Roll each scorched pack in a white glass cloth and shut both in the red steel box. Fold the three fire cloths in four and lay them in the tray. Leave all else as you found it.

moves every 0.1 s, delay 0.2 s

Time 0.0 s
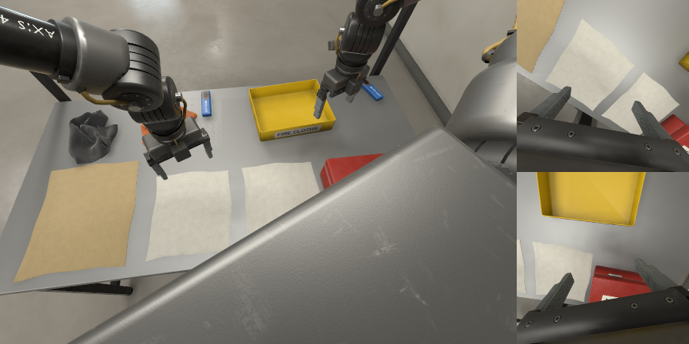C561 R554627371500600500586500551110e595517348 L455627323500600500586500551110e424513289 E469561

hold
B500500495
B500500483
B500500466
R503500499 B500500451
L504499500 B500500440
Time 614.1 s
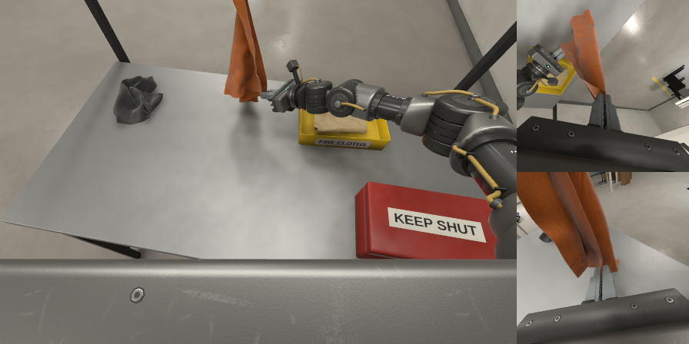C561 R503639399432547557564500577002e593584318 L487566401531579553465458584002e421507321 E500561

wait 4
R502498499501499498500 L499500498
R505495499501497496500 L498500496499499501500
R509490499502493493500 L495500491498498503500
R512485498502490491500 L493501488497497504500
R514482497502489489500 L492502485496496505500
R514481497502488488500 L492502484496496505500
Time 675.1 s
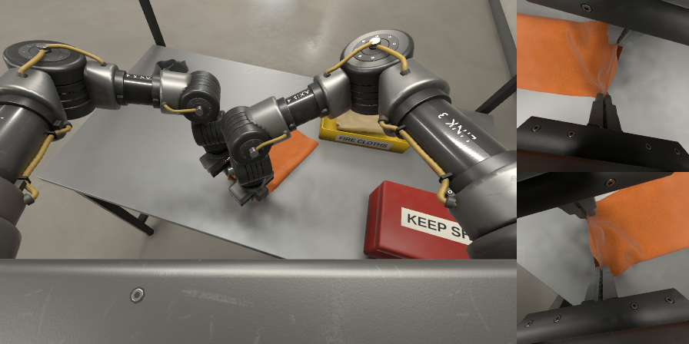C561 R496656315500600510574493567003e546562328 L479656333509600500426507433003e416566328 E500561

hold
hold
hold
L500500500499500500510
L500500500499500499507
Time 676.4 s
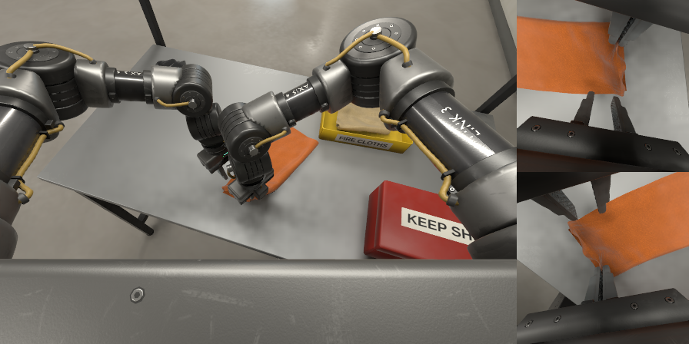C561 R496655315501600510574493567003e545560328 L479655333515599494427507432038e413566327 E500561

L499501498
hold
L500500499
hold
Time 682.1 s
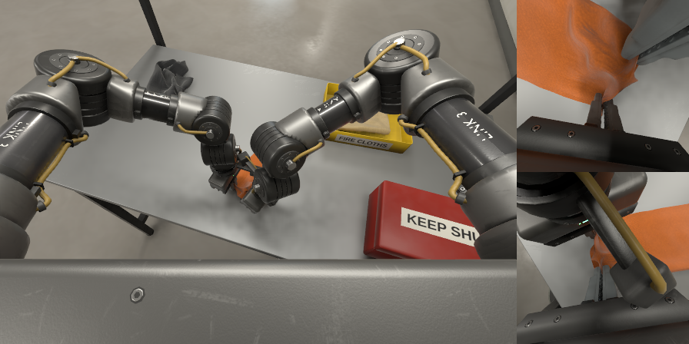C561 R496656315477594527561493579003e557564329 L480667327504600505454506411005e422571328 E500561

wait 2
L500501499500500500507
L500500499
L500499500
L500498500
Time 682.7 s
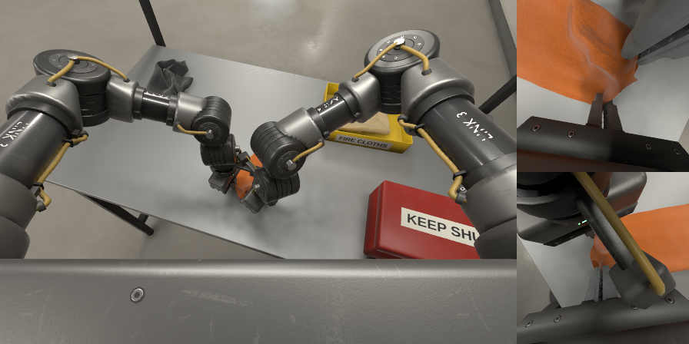C561 R496656315477594527561493579003e558564329 L480667327505600505454507412005e422571328 E500561

L500497500
R500500500499500499500 L500496500499501500500
R500500500498501498500 L500495500499503500500
R501499500497501497500 L500494501499504499500
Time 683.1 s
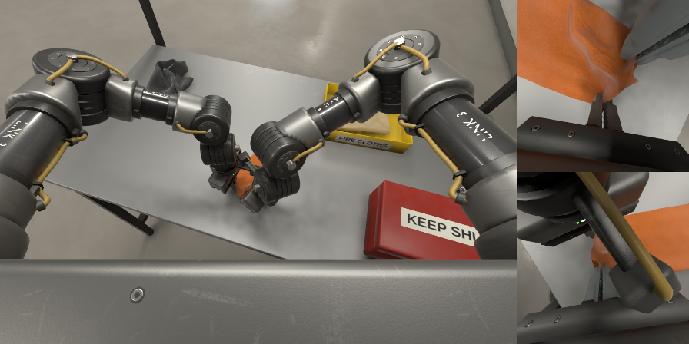C561 R496656315477594526561493579003e557564329 L480666327505600505454506412004e422570328 E500561

R501499500497501497500 L500492501500505498507
R502498500497501496500 L500491502500505498500
R502498501497501496500 L501490503499505499500
R503497502497501496500 L501490504499505499500
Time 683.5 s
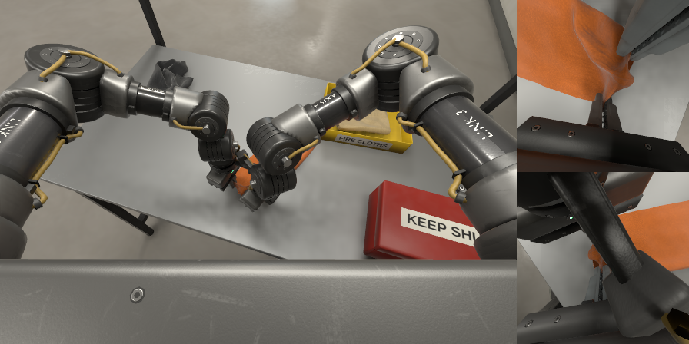C561 R496655315482596523562493578003e556563329 L480663328507600504448507415004e420568328 E500561

R503497502497501496500 L501489505499505499500
R503496502497501496500 L500488505499505498500
R502495503497501496500 L500486506499505498500
R502494503497501497500 L500486506499505499500
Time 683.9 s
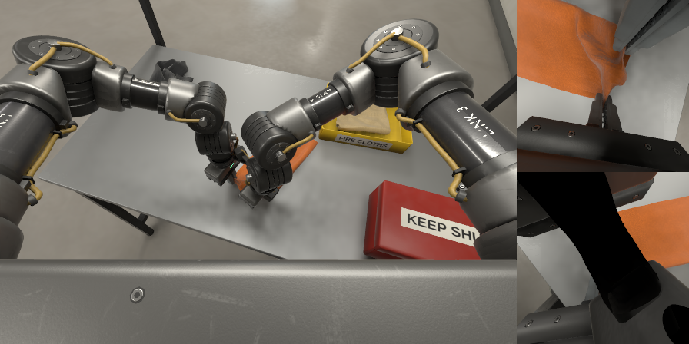C561 R497654315487597519562493578003e554560329 L480659330508600502443506418004e419564328 E500561

R503494503497501497500 L501486506500504499500
R504495503498501497500 L501486506500504499500
R503496503498501497500 L501489505499503499500
R501497502 L500492504499502499500
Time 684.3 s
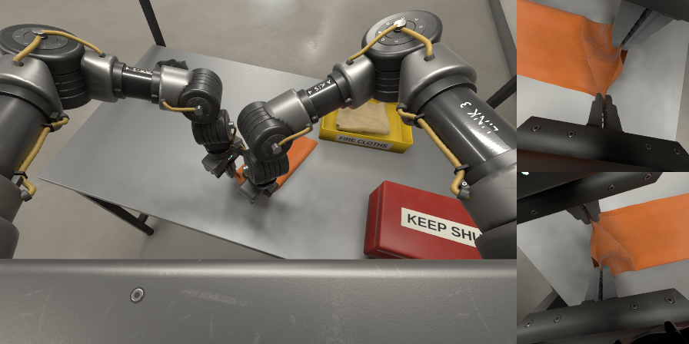C561 R498652317491598516563493577003e554558329 L480654332510599501439507421004e418561329 E500561

L499496502
L499498500500501500500
hold
L500500500
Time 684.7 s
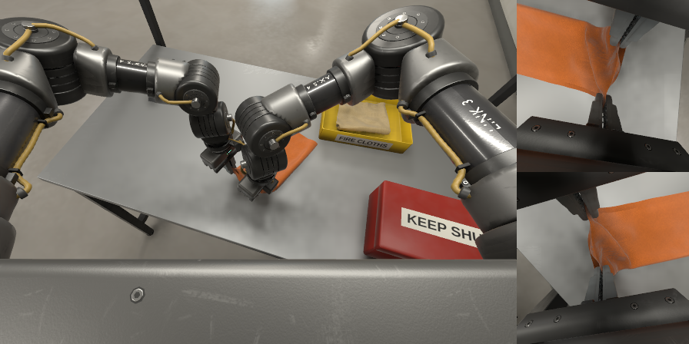C561 R499651317493599515564493577003e553557329 L480651333511599500437507423004e417559329 E500561

hold
R501498500500500499500 L501498500
R502495501 L501495501501499500500e501493501
R503488502501499499500 L503488502501499499500
R506481504501498498500 L505480504502498499500
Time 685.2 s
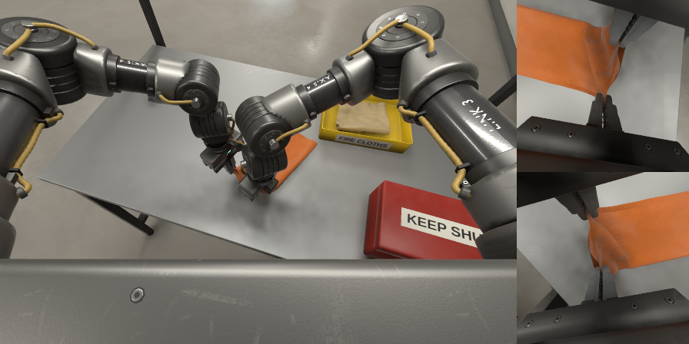C561 R499651317494599515564493577003e553556329 L480651333511599500436507423004e417558329 E500561

R508475506501497498500 L507474505502498499500
R510472507501497498500e505469501 L507471506502497498500
R510470509502497498500e502458499 L508471508502497498500
R510469510502497497500e500456497 L508470509502497498500
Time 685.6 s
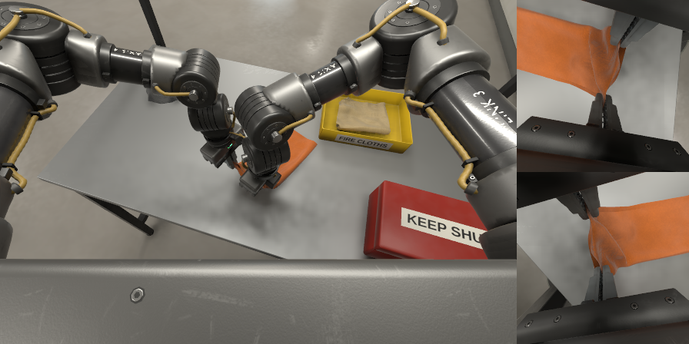C561 R501643319495599516561490578003e555548330 L482643334512599502439510422004e417552330 E500561

R510470510502497497500 L508470509503497498500
R511469512502496497500 L508469509503496498500
R513469514503494497500 L510468511503494498500
R514469517503493497500 L511468512504493498500
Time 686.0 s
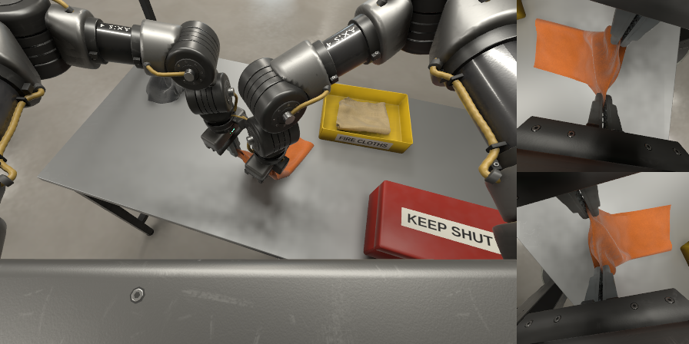C561 R505631323498598519558486581003e557532329 L485631338515599506442514419004e417544330 E500561

R514468518504493497500 L511468514504493498500
R515468520504493497500e516468492 L510468514504493498500
R515468521504493497500e514461488 L510467515504493498500e509470498
R514467522504493497500e514462487 L510467516504492498500e510464495
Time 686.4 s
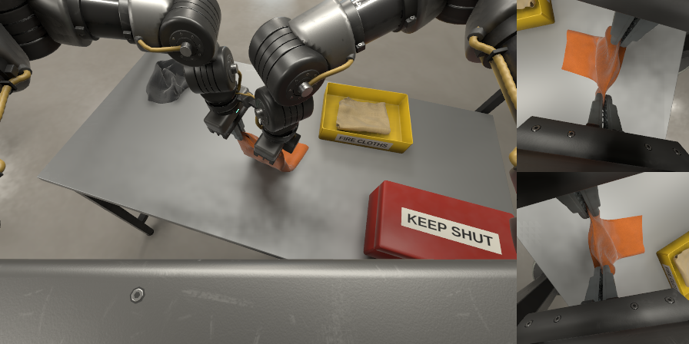C561 R510619330500597523549480585003e563521327 L489619343517598513450520415004e419536329 E500561

R513468523504492497500e515470488 L510468516505492498500e509467495
R512468523504492497500 L510468516505492498500
R511469525504491497500 L508469516505491498500
R509469527505489498500 L507469517505489498500e511473493
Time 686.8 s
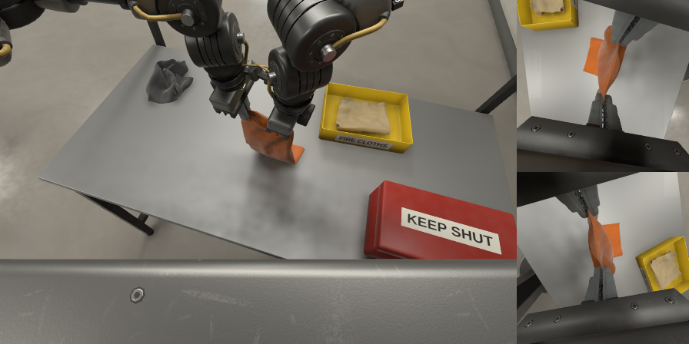C561 R515607337500596527541475588003e567511323 L493607348518596519459525412004e422526328 E500561

R508469528506487498500 L507469517506487498500e514468491
R509469528507487499500 L507469517506487499500e515471491
R510469527506487499500 L506470516506487499500e515475491
R509471527506487499500 L506471516506487499500e516475490
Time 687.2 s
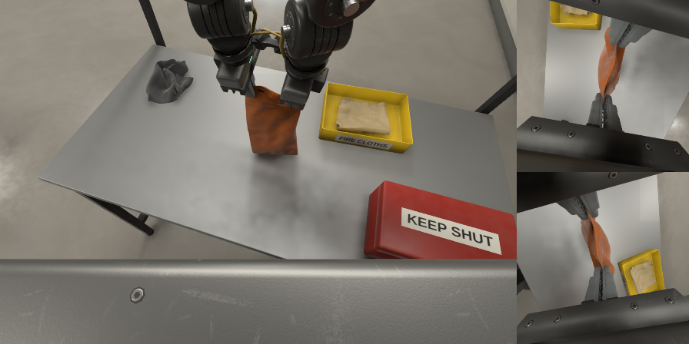C561 R520594349498594534525467591003e576503318 L496594356517594530475533409004e428513324 E500561

R507472527506487499500 L504472516506487499500e516474489
R506474526506487499500 L503474514505487499500e516479490
R504476524505487499500 L501475513505487499500e515481490
R501477523505487500500 L500477511505487500500e517479488
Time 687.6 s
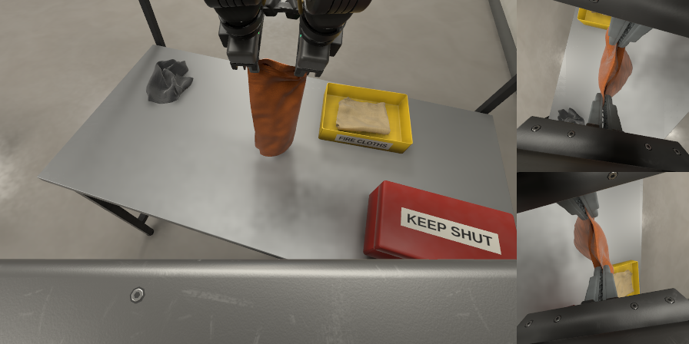C561 R523584358493591540510461591003e582499315 L498584361512592538489540409004e432506321 E500561

R498477523504487500500 L498478511504486500500e517479487
R495479523504487500500 L496479511504486501500e517481487
R492481522504487500500 L494480511504487501500e516482487
R490482521504487501500 L492482510504488501500e514484487
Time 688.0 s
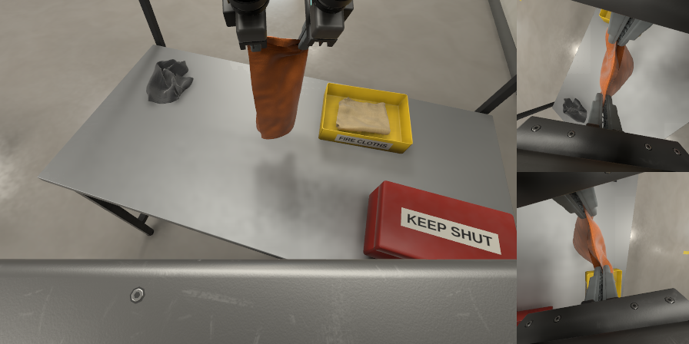C561 R523574369485589544492455589003e587497313 L498574367504589546508546411004e440496316 E500561

R490486517503489501500 L493486508503489500500e511488490
R492490512502492500500 L494490505502492500500e508491492
R495494507502495500500 L496494503501495500500e506494495
hold
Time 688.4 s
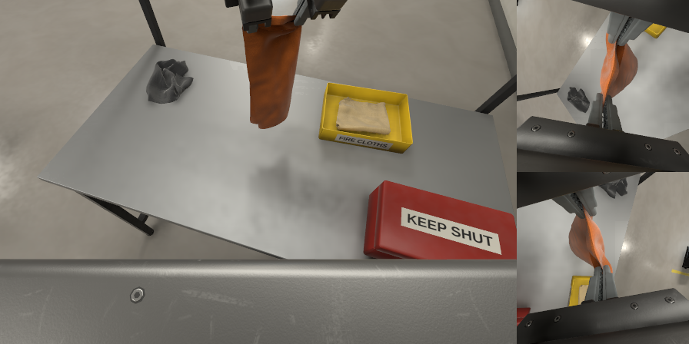C561 R520568376478587545479451585003e587497313 L496568370497587550521549416004e444492312 E500561

hold
hold
hold
hold
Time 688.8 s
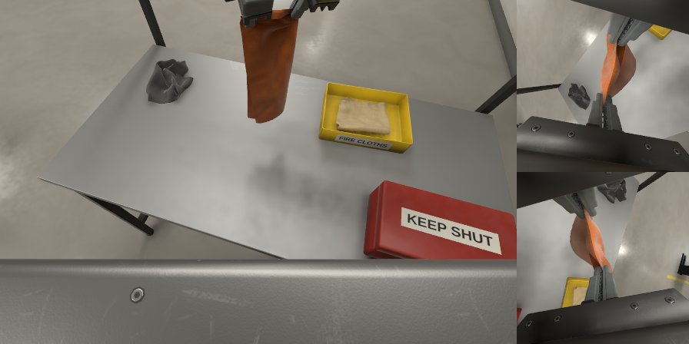C561 R519566378476586545476450583003e586497313 L495566371495586550524550417004e445490311 E500561

hold
hold
R500500500 B506500492
B515500479
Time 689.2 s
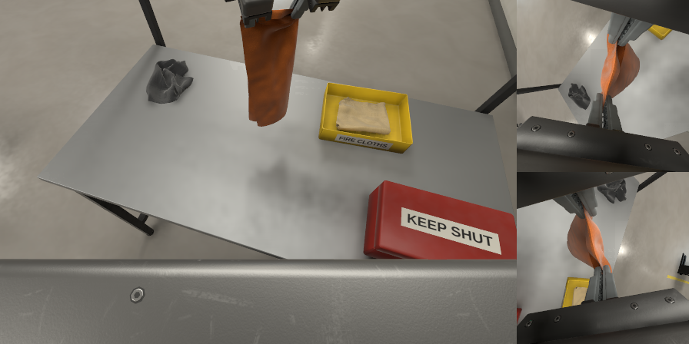C561 R519566378476586545476450583003e586497313 L495566371495586550524550417004e445490311 E500561

R502501502 L502501502 B526499465
L504502505 B535499454
R505503505 L505503505 B542498446
B547498437
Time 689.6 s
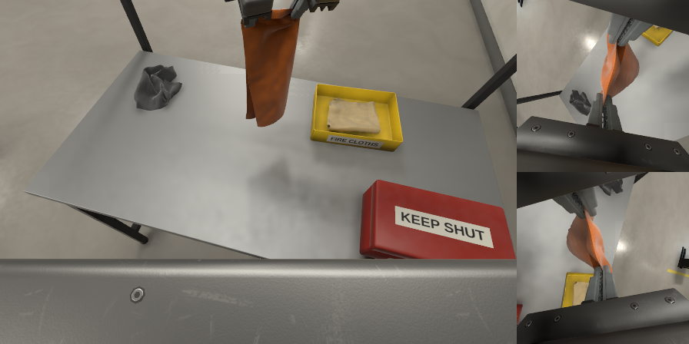C561 R519566378476586545476449583003e589497315 L495566371495586551524550417004e448491316 E500561

B549497432
B549497430
B548497432
B544498438
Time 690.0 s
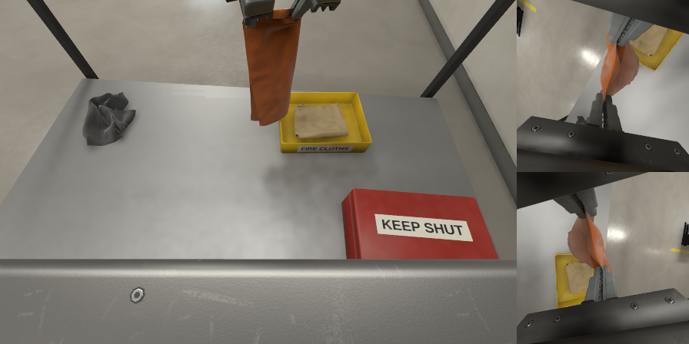C561 R519566378476586545476450583003e587497312 L495567371495586550524550417004e446491311 E500561

R501500500500501500500 B536498448
B528499459
R498497496 B519499473
R497497495 L497496495 B508500488
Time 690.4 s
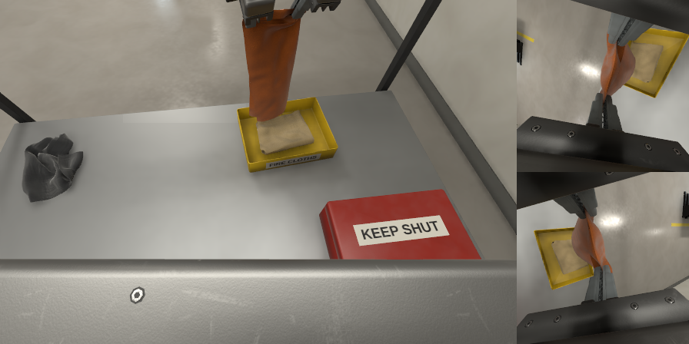C561 R519567377476586545476450583003e587497312 L495567371494586550524550417004e447490311 E500561

R496498496
R496498497 L496498497
hold
hold
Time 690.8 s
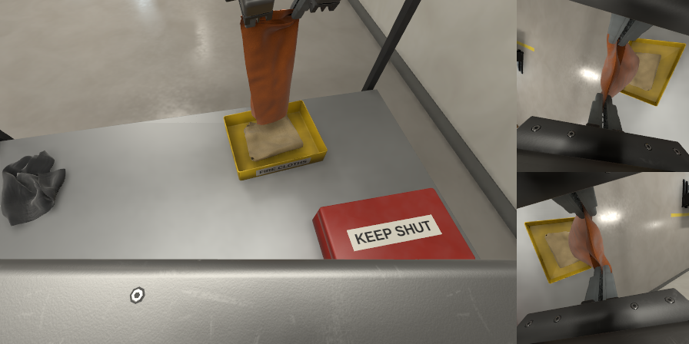C561 R519566378476586545476450583003e586497313 L495566371495586550524550417004e445490311 E500561

hold
hold
hold
hold
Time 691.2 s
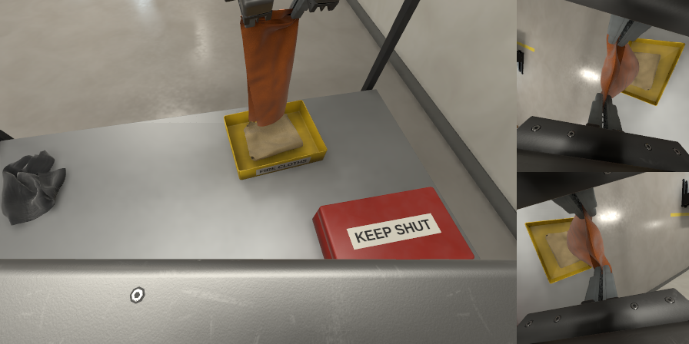C561 R519566378476586545476450583003e586497313 L495566371495586550524550417004e445490311 E500561

hold
hold
hold
hold
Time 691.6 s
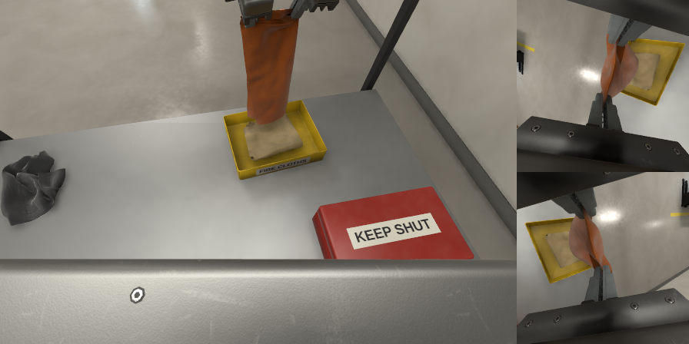C561 R519566378477586545476450583003e586497313 L495566371495586551524550417004e446491311 E500561

hold
hold
hold
hold
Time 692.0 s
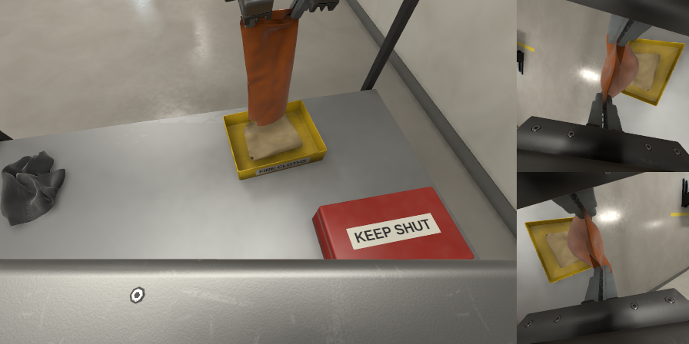C561 R519566378476586545476450583003e586497313 L495566371495586550524550417004e445490311 E500561

hold
hold
hold
hold
hold
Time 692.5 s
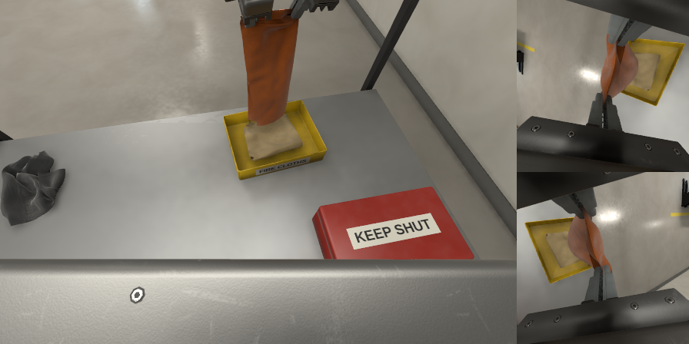C561 R519566378476586545476450583003e586497313 L495566371495586550524550417004e445490311 E500561

hold
hold
R500500503 L500500503
R499501506 L499501506
R499503511 L498503512
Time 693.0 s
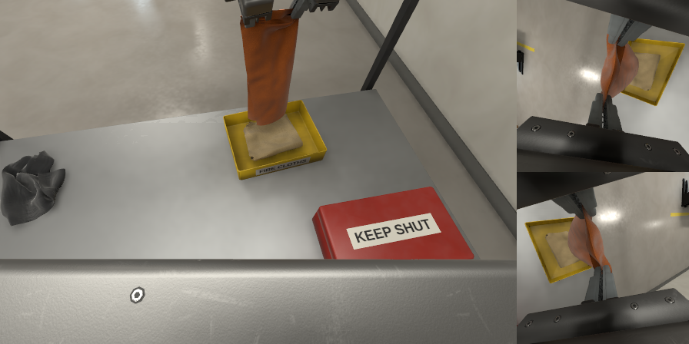C561 R519566378476586545476450583003e586497313 L495566371495586550524550417004e445491311 E500561

R498505516 L497504517500501500500
R498506518500501500500 L497506518
R498507517 L498507517
R499507512 L498507513
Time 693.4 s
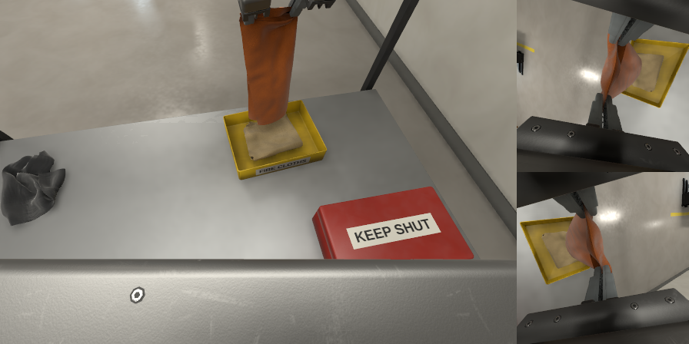C561 R518568384477586545477450583003e583500315 L494568377495586550523550417004e446493313 E500561

R499508508 L499507509500501500500
R499508505 L500509504
R499510503 L500510503
R499512502499501500500 L499511502
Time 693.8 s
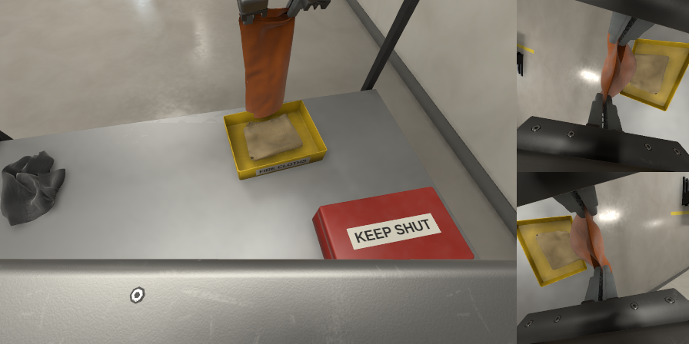C561 R518571388477586545477450583003e581502317 L494571381495586550523550416004e446496315 E500561

R500513501 L499513502499500500500
R500513501499500500500 L499513501
R500513500 L500513500499500500500
R501513499499500499500 L501512498499500499500
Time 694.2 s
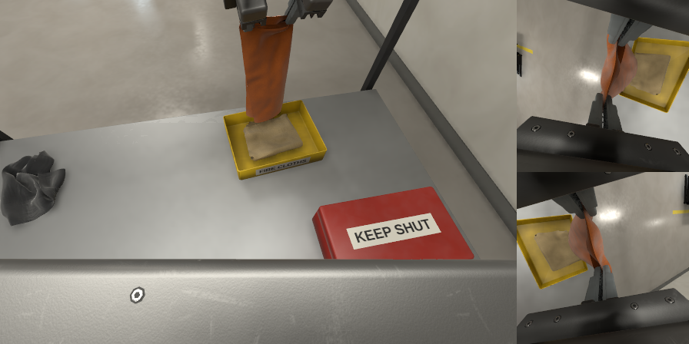C561 R518575388477587544477451584003e581505318 L493575382495587549523549416004e446498316 E500561

R501512497499500499500 L501512496498500499500
R501511494498500499500 L501512493
R502512490498500500500 L502512490498500500500e501502501
R503512488498500500500 L503512488498500500500e501502501
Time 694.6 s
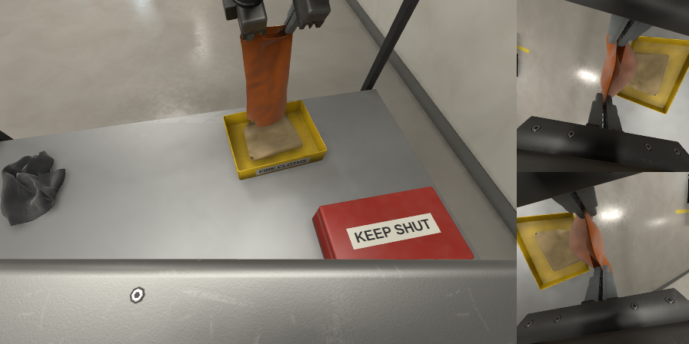C561 R518581387478588543477453585003e581508320 L494581381496588548523547415004e446502318 E500561

R504512487498500500500 L503511488498500500500e500502501
R504512486498500499500e505500499 L504512486498500499500e499503502
R504512486497500499500e505500499 L504512486498500499500
R504511485e506501499 L504512484497500499500
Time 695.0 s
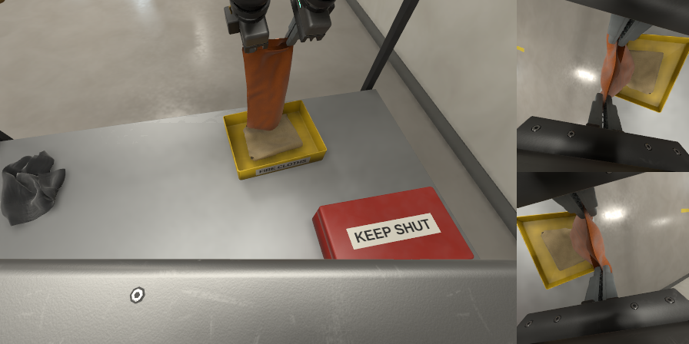C561 R519586382478589540476455586003e583509320 L495586376496589546523545414004e446503319 E500561

R504512483497500499500 L504512483
R505512482 L505512483498500500500
R505512483498500500500 L505512483498500500500
R505512484497500500500 L504512483497500499500
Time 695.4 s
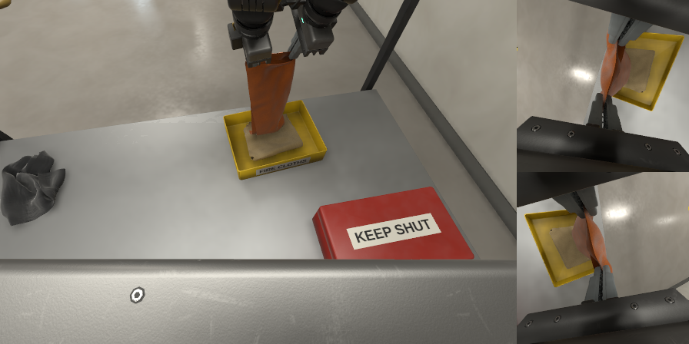C561 R521590377479590538476458587003e585509320 L497590370497590543524543413004e446504319 E500561

R504513484497500499500 L504513483497500499500
R504514484497500499500 L503514484497500499500
R504514484497500499500 L504514485497500499500
R505514485497501499500 L504513485497500499500
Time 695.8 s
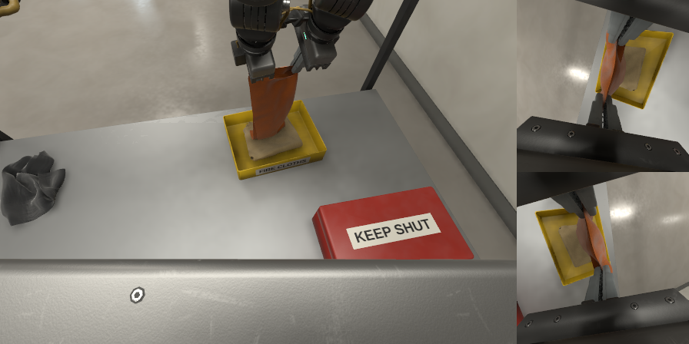C561 R522596370480592535475461589003e589512320 L498596363498592540524539411004e446507321 E500561

R505514485497500499500 L505514485497500499500
R504514486497500499500 L504514485497500500500
R503514487497500499500e502503501 L504514486497500500500
R503514487497500499500 L503513487497500499500
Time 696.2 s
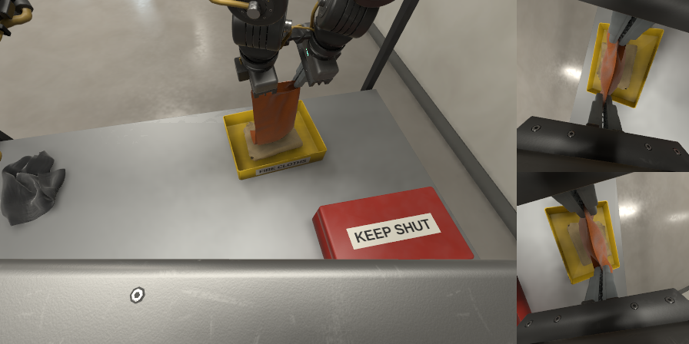C561 R524601364481593531475465590003e590514320 L500601357499593536525535410004e447510322 E500561

R504514486497500499500 L503514486497500499500
R504514486496500499500 L503514487496500499500
R504513487496500499500 L504514487496500499500
R503513489496500499500 L504513488496500499500e502506502
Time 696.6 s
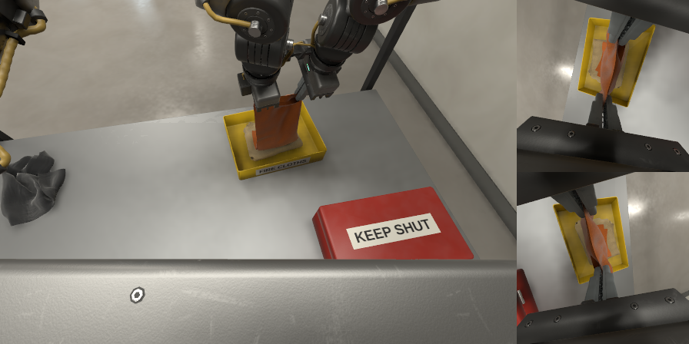C561 R526607359482595527475469592003e591516321 L501607352500595532525531408004e448513324 E500561

R503514490497500499500 L503513489497501499500
R502514490497500499500 L502514491497500499500
R502514491496500499500 L502514492496500499500
R502514493496500499500 L501514493496500499500
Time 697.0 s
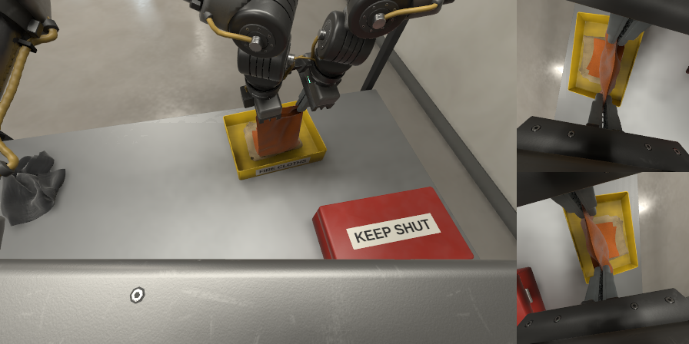C561 R527612355483596523474473593003e591519322 L503612348501596528525527407004e449516325 E500561

R502515494495500499500 L501514494496500498500
R501514495496500498500 L501514495496500498500
R501513496496500498500 L501513496496500499500
R500510497497500499500 L501510497497500499500
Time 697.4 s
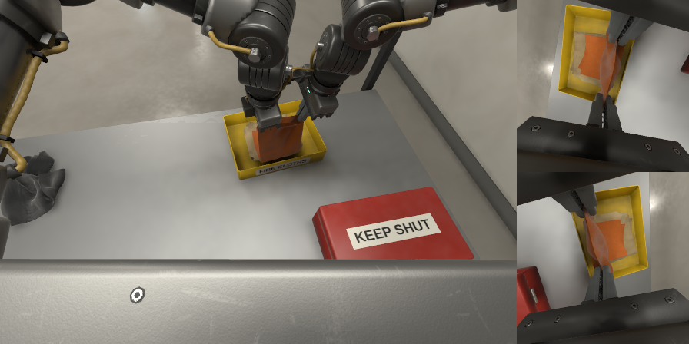C561 R527618352484597517474479594003e590523323 L503618345503597522526521406004e448521326 E500561

R501507498 L501507497498500499500
R501503499499500500500 L500503499499500500500
hold
hold
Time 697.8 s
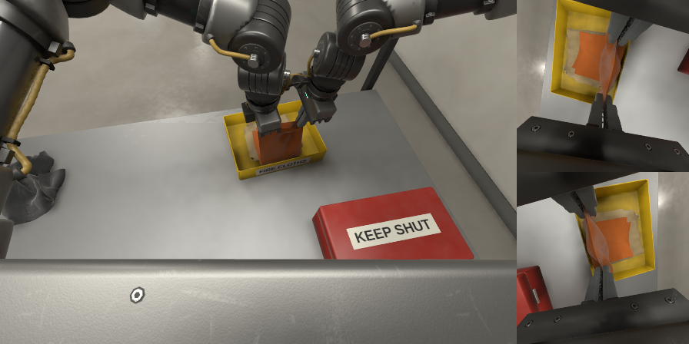C561 R528621351485598514474482595003e590525324 L504621345504598519526518405004e447524327 E500561

hold
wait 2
R500501499 L501501499499500500500
R501504499499500499500 L501503499
R501507498497500499500e494502502 L502507498498500499500
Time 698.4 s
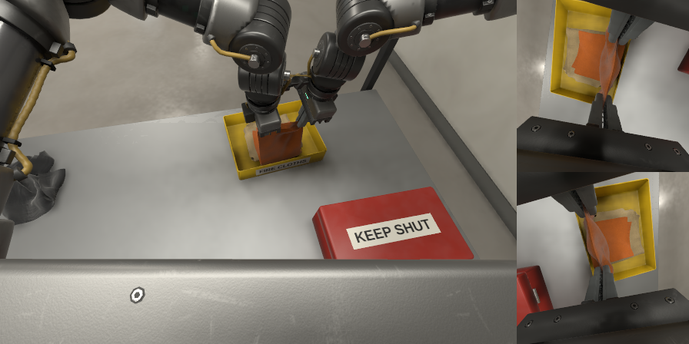C561 R528621351485598514474483595003e590525324 L503621345504598519526517405004e448524327 E500561

R502510498496500498500e495502502 L502510498497500499500
R502511499496501498500 L502512498496500499500
R502512499496501498500 L502512499495500499500
R502512499496500498500 L501512500495500498500
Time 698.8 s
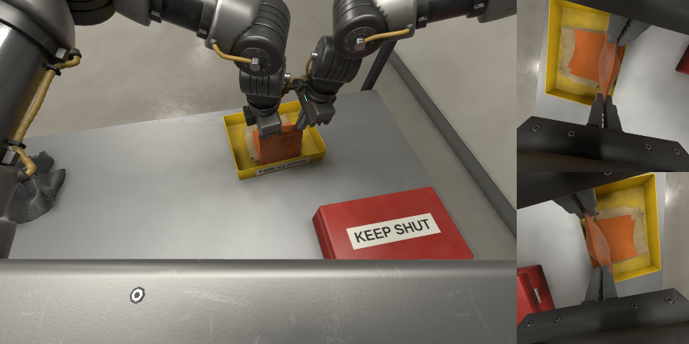C561 R528624351487599510474487596003e588526325 L504625344505599515526513404004e448527328 E500561

R502512500496500498500 L501511501496500498500
R500511504496500498500 L500510504497500498500
R499510509496500499500 L499510508496500498507
R498509513496500499500 L497510513496500498500e496509502
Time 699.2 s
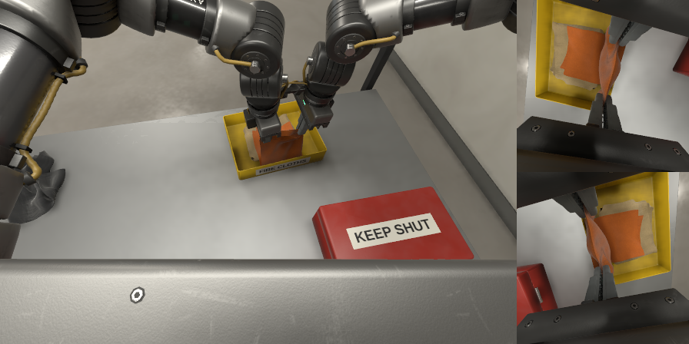C561 R529629351490599504474493596003e585530326 L505629344507599509526507404004e447531329 E500561

R498510515497500499500 L497510516496500498500e499506501
R497511516497500498500 L497511516497500498500e500507501
R497511515497500499500 L498511515497500498500e498512502
R497511515497500499500 L497511514498500498500e498513502
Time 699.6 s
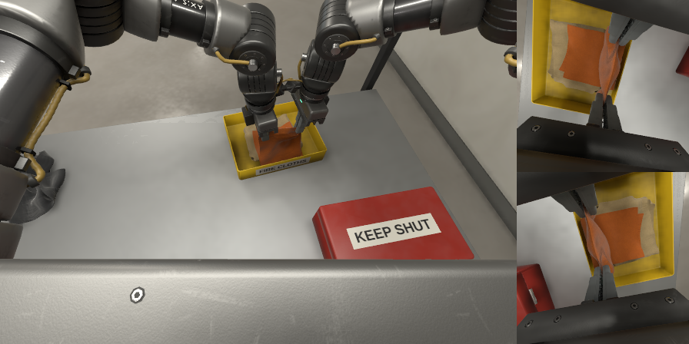C561 R528633356491600500474498596003e581532328 L504633349509599504526502404004e446534329 E500561

R498512515 L497511515498500498500
R498513515498500499500 L497512515499500498500
R497513515 L498513515498500498500
R497513514498500499500 L497513514
